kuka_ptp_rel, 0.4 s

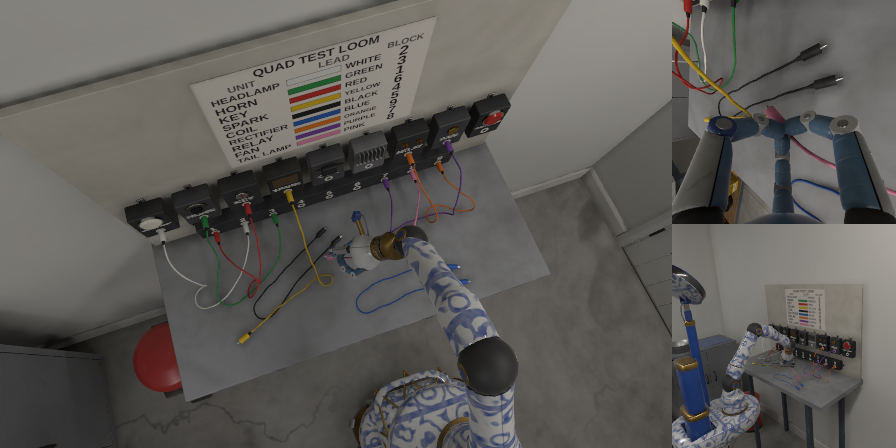R joints -3 31 -2 96 53 48 76, 608 159 64, 25 59 -77, -26 -72 -64, 1, tips 0 -7 130, 9 3 133, -9 3 133. Torso joints 477. Base. Camera 325 255 1225, 30 -10 -95, -31 -95 0

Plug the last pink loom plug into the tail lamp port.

PTP_REL {A1 -1.81, A2 -14.47, A3 -4.85, A4 8.42, A5 -5.05, A6 -5.65, A7 8.15}
GRIP(0.0)
SET_thumb({thumb_x 0.0, thumb_y 2.4, thumb_z -1.3})
SET_index({index_x -4.1, index_y -1.9, index_z -3.5})
SET_middle({middle_x 3.1, middle_y -1.9, middle_z -3.0})
